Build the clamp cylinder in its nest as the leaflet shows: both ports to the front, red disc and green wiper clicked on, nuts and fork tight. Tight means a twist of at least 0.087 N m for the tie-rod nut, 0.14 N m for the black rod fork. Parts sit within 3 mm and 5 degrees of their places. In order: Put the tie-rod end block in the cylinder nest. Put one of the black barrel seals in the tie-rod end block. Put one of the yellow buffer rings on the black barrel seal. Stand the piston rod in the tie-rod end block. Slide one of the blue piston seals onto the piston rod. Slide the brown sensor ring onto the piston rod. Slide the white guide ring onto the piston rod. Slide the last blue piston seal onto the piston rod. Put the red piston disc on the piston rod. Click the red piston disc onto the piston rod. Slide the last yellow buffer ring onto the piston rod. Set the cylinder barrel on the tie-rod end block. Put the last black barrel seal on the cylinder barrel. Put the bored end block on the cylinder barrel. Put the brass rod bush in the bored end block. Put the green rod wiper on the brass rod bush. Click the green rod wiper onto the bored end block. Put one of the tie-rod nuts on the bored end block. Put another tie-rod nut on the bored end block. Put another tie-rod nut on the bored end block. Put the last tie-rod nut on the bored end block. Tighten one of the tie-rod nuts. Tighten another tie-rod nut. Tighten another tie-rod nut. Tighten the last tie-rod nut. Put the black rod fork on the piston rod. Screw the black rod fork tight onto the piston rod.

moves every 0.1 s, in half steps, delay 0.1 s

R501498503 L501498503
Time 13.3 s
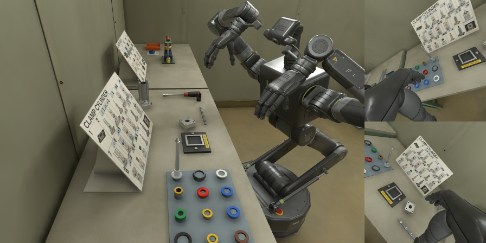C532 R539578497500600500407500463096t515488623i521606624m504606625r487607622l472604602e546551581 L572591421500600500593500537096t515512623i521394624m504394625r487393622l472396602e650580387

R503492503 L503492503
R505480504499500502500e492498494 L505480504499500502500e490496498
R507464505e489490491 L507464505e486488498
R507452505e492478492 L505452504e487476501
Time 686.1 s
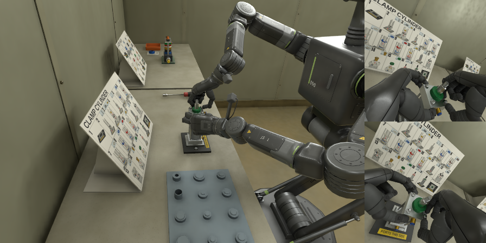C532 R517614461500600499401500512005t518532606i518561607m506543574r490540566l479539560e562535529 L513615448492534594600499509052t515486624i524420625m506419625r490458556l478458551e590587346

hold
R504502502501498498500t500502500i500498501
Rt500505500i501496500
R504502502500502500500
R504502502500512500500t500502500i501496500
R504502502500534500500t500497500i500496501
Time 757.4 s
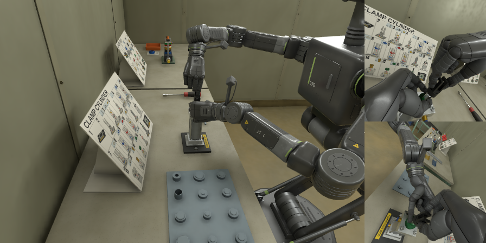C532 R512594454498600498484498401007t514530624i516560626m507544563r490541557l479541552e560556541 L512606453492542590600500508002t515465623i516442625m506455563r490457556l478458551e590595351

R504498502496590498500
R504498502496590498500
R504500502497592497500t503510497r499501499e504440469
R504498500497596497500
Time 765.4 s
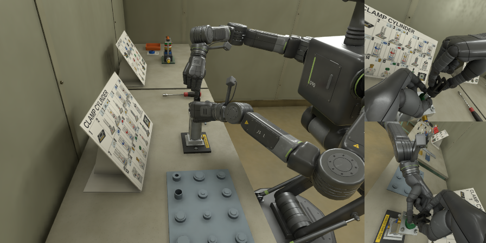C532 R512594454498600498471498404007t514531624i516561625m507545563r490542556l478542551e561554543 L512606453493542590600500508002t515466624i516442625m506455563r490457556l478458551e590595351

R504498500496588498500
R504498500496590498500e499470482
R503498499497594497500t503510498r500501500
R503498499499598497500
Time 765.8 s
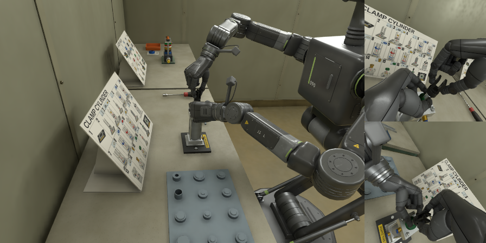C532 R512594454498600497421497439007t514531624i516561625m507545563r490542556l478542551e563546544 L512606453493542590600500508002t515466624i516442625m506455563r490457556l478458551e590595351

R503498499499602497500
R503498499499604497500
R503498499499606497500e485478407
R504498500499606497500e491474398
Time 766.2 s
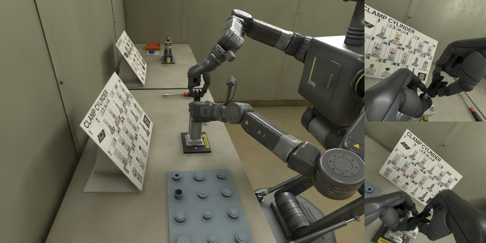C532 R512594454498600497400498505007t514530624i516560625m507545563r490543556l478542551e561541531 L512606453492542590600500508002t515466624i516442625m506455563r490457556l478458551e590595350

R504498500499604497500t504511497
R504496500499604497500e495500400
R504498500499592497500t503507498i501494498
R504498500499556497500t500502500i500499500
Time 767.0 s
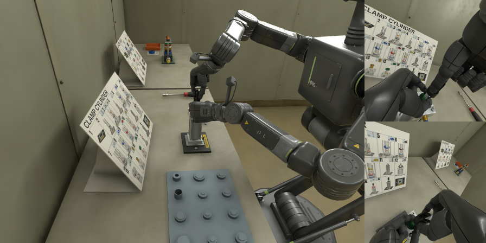C532 R512594454497600498449500586010t514529624i516562626m507545563r490543556l478542551e559540505 L512606453492542590600500508002t515466624i516442625m506455563r490457556l478458551e590595351

Rt501494500i500508500m500500502r500499502l500499501
Rt500495500i499507500m500499506r500497503l501497503
Rt500497500r500498506l501498505
Rm499500506r500499504
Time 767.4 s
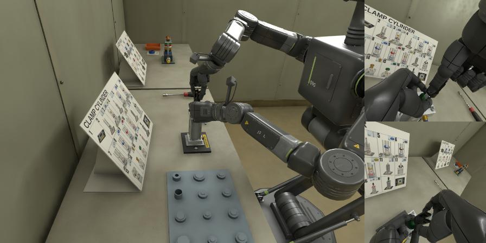C532 R512594454497600498449501586018t515524624i516569626m507544565r490542557l478540552e559540505 L512606453492542590600500508002t515466624i516442625m506455563r490457556l478458551e590595351

Rm499500506r500500503
Rr500501504l500501503
R501498503
Rm500500502r500500502l500500503
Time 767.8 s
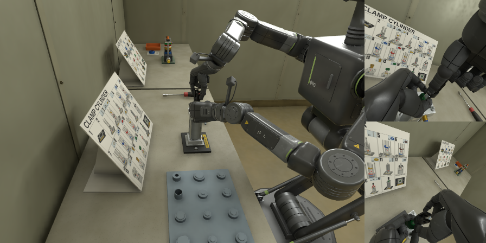C532 R512594454498600498449501586019t514523624i515571626m506543572r490541562l479539556e559540505 L512606453492542590600500508002t515466624i516442625m506455563r490457556l478458551e590595351

Rr500499502
hold
hold
hold
R504500502500492500500
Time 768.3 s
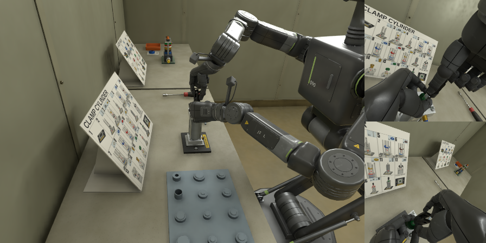C532 R512594454498600498449501586019t514523624i515571626m506543574r490540566l478539559e559540505 L512606453492542590600500508002t515466624i516442625m506455563r490457556l478458551e590595351

R504500502500458500500
R501498503501422503500e503486569
R500496504501400503500
R503496503501396503500e510492593
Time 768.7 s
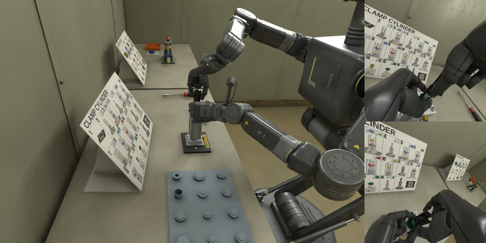C532 R512594454498600498422500562019t514523624i515571626m506543574r490540566l478539559e559539512 L512606453492542590600500508002t515466624i516442625m506455563r490457556l478458551e590595351

R503496503501394503500
R502498501501394503500
R502500501501394503500e514528589
R502498501501394503500
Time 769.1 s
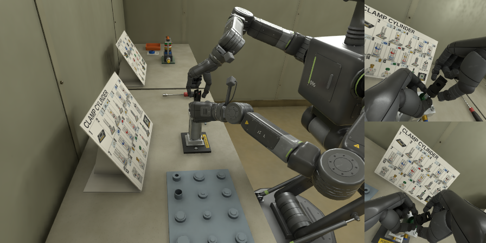C532 R512594454498600498400498493019t514523624i515571626m506543574r490540566l478539559e561539531 L512606453492542590600500509002t515466624i516442625m506455563r490457556l478458551e590595351

R502496501501400503500
R501498503499406502500
R500498500499408502500
R500498500499410502500
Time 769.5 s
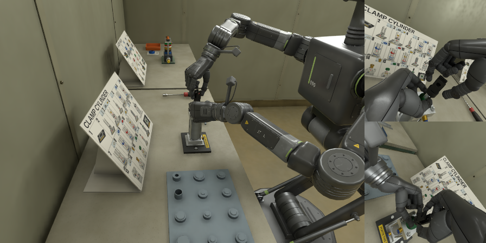C532 R512594454498600498427498431019t514523624i515571626m506543574r490540566l478539559e563546543 L512606453492542590600500509002t515466624i516442625m506455563r490457556l478458551e590595351

R500496500501410503500
R502498501501408503500
R503498499501404503500
R503500499501400503500
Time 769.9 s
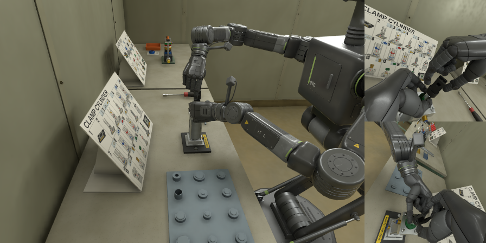C532 R512594454498600498483498402019t514523624i515571626m506543574r490540566l478539559e561556542 L512606453492542590600500509002t515466624i516442625m506455563r490457556l478458551e590595351

R503498499503396503500
R503498499503394503500
R504498500501402503500
R506498501501438503500 Lt507467484
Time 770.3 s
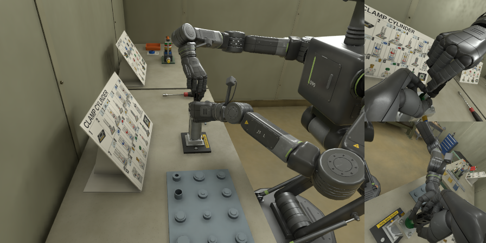C532 R512594454498600497552498415019t514523624i515571626m506543574r490540566l478539559e556561524 L512606453492542590600500509002t515466624i516442625m506455563r490457556l478458551e590595351

hold
hold
Rt501503500i500495500
R501498503t501505500i500494500
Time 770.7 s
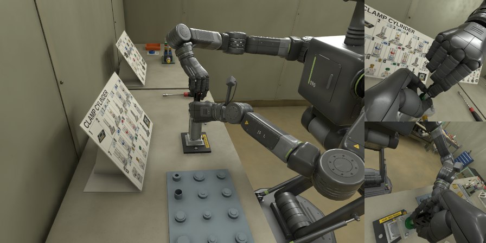C532 R512594454498600497567499426019t514523624i515571626m506543574r490540566l478539559e555560515 L512606453492542590600500508002t516466624i516442625m506455563r490457556l478458551e590595351

Ri500494500
Rt500504500i500493500
Rt500504500i501493500
Rt500504500i501493500
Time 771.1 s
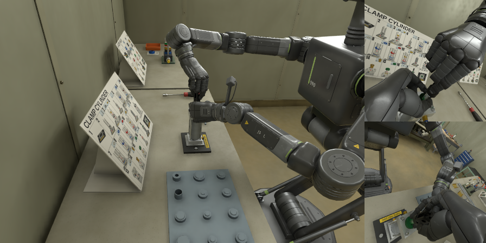C532 R512594454498600497567500426010t515528624i515563626m506543574r490540566l478539559e555560515 L512606453492542590600500509002t516466624i516442625m506455563r490457556l478458551e590595351

Rt500504500i500498499
Rt500502499i500494498
Rt500506498i501490497m500500498r500500499l501500499
Rt501510497i502486496m500500497r500500497l501500497
Rt501511497i502486496
Rm500500497r500500497
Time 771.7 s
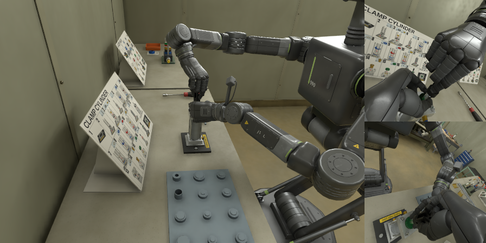C532 R512594454498600497567500426007t515530624i515560626m506544573r490540565l479539558e555560515 L512606453492542590600500509002t516466624i516442625m506455563r490457556l478458551e590595351

R501498503500498500500m500500497r500500497l500500498
Rm500500497l500500498
R504498502500500500500m500500497r500500497l500501498
hold
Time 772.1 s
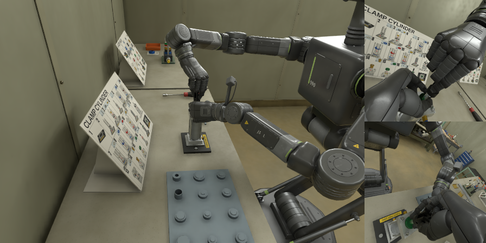C532 R512594454498600497568499426007t515530624i515560626m506544570r490540561l479540555e555560514 L512606453492542590600500509002t516466624i516442625m506455563r490457556l478458551e590595351

R503498503500510500500m500500497r500500497l500501498e498494510
R501498503500546500500e503500558
R501498503498582499500m500500497r500501498l500501498
R502498505496602498500
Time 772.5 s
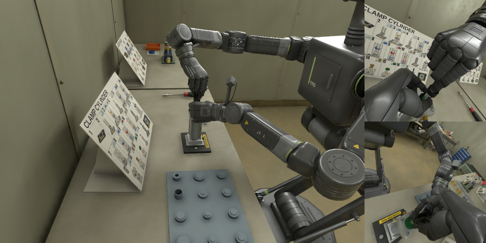C532 R512594454498600498558500419007t515530624i515560626m506544566r491540558l479541553e555559519 L512606453492542590600500509002t516466624i516442625m506455563r490457556l478458551e590595351

R502498505496606498500m500500497r499501499l500501498e526492602
R503498503496604498500
R504496502494598498500m500501498r499501499
R503498499494594498500e520458539
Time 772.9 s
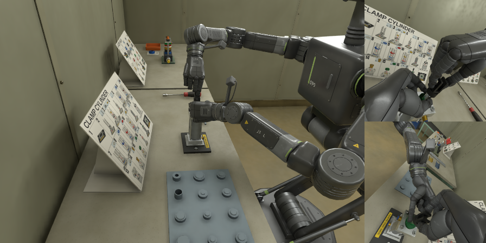C532 R512594454498600499490498400007t515530624i515560626m506544563r490541557l478542551e560558539 L512606453492542590600500508002t516466624i516442625m506455563r490457556l478458551e590595351

R503498499496590498500
R504496500498590499500r500502499
R504496502498592499500e499472487 Le500496500
R504498500496592498500
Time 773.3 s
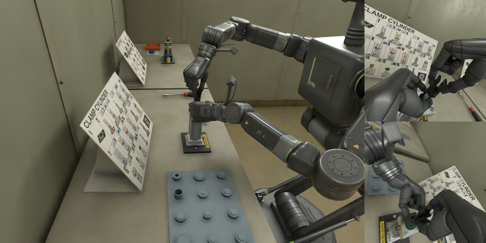C532 R512594454498600498433497426007t514530624i515560626m506545563r490542556l478542551e563549545 L512606453492542590600500508002t516466624i516442625m506455563r490457556l478458551e589595350

R503498499497598497500
R503498499499602497500
R503496499499606497500
R505496498499606497500e485474407
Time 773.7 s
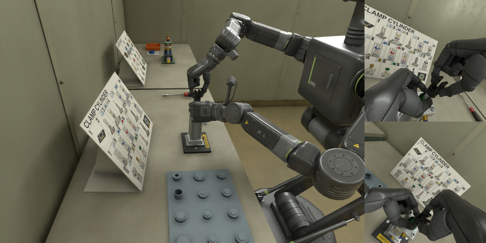C532 R512594455498600497401498485008t514530624i515560626m506545563r490543556l478542550e561545536 L512606453492542590600500508002t516466624i516442625m506455563r490457556l478458551e590595350

R504498500499606497500e490472400
R504498500499608497500
R504496500499606497500e494498393
R505498498500594496500t502507498i501492497e503492406
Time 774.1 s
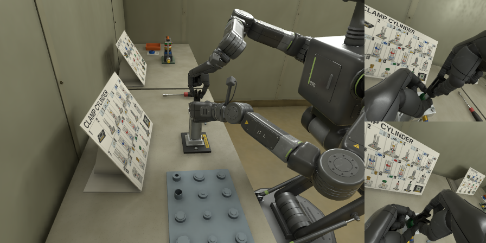C532 R512594455497600497417500556008t514530624i516560626m506545563r490543556l478542550e559540518 L512606453492542590600500508002t516466624i516442625m506455563r490457556l478458551e589595351

R505496498501558498500t501502500i500498500
Rt501499500i500501500
Rt501499500i500501500
Rt501498500i500501500
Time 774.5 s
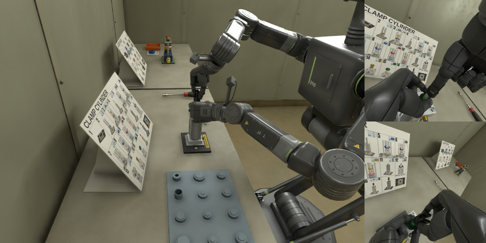C532 R512594454497600498449500586009t513529624i515561626m506545563r490543556l478542550e559539505 L512606453492542590600500508002t516466624i516442625m506455563r490457556l478458551e590595350

Rt500497500i499502500
Rt500493500i499509499m500500502r500499502l500499501
Rt501494500i500511498m500497504r500496503l501498505
Rt501497500i500508499m500500505r500499505l500498504
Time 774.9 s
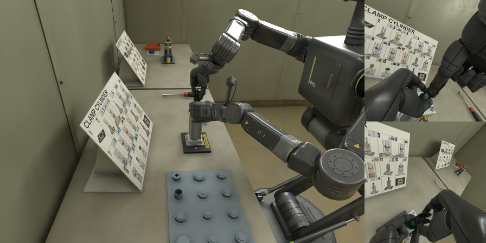C532 R512594454497600498448501586014t514526624i515565626m506545563r490543556l478542551e559539505 L512606453492542590600500508002t516466624i516442625m506455563r490457556l478458551e590595351

Ri500502500m500499507r500499504l501498504
Rm500500506r500501505l500499504
Rm500500506r500499505
Rm500500502r500499504l500500503
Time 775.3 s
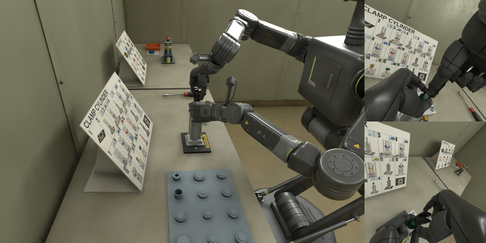C532 R512594454498600498448501586020t515522624i515572625m506543570r490541561l478539556e559539505 L512606453492542590600500509002t516466624i516442625m506455563r490457556l478458551e590595351

Rm500500502r500500502
R501498503r500500501l501500502
Rr500500501
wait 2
R504498502
R504500502500494500500
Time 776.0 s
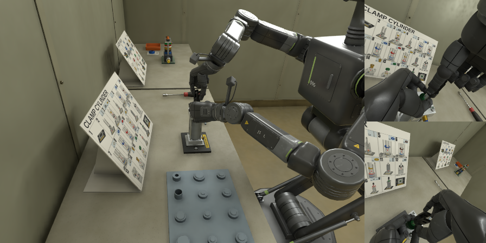C532 R512594454498600498448501586020t515522624i515571625m507543574r490540566l479539560e559539505 L512606453492542590600500508002t516466624i516442625m506455563r490457556l478458551e590595351

R504500502500460500500
R501498503501422503500e503486569
R502496505501400503500
R502496505501396503500e509494595
